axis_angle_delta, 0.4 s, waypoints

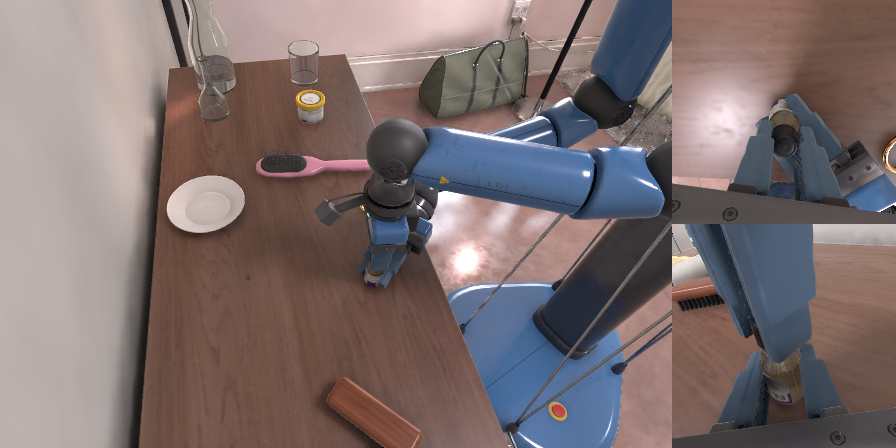R 502 -203 828, 86 37 -34, 40 -92 0, 30. L 499 -204 880, 0 0 -100, -47 -88 0, 23. Camera 780 81 1440, -36 -52 -78, -84 54 3

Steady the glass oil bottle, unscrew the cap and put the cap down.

right position: 0.0 0.0 -0.2; rotation: -0.79 0.56 0.24 0.8; gripper: 0.0
left position: 0.0 0.0 0.1; rotation: 0.00 0.00 1.00 29.1; gripper: 0.0
